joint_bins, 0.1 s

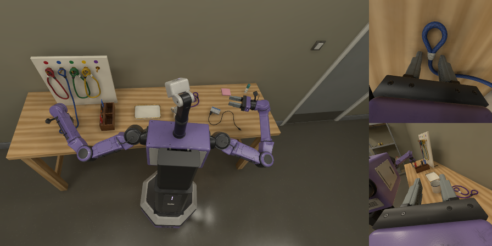R joints 127 116 71 117 137 93 -96, 354 -333 306, 20 98 -6, 98 -20 0, 42. L joints 138 123 64 82 18 128 18, 234 727 14, 0 0 -100, 98 20 0, 39. Torso joints 658. Base. Camera -536 68 1283, 57 -8 -82, 1 -99 11

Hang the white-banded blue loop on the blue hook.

128 128 128 128 128 128 128 114 128 128 128 129 128 128 128 1 128 128 128 128
